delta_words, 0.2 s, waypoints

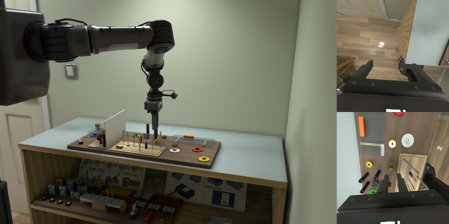R -60 388 1226, -1 100 -1, -15 -1 -99, 23. L -799 208 1457, 0 100 0, 95 0 -32, 110. Base. Camera 497, 0 25 97, 100 0 0

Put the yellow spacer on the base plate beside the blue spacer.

R right 3 down 27 away 7 tipaway 0 L up 1 near 1 tipaway 0 B500500500
